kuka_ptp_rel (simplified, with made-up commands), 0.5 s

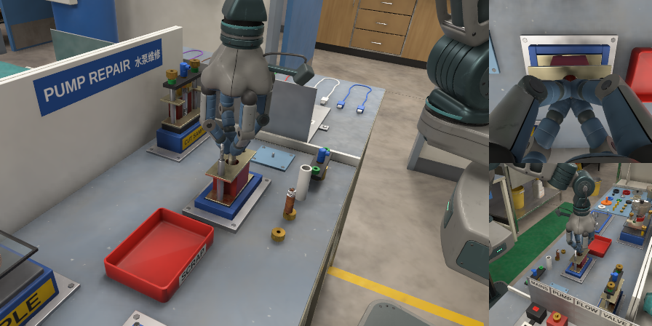R joints 5 -51 20 98 -2 61 -10, 495 277 115, 0 1 -100, 54 84 1, 0, tips 0 -8 158, 9 0 158, 0 10 158, -10 0 157. Torso joints 536. Camera 186 699 408, 47 -70 -54, -80 -60 7

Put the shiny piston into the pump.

PTP_REL {A1 0.18, A2 -0.24, A3 1.50, A4 1.33, A5 0.12, A6 -2.81, A7 -0.08}
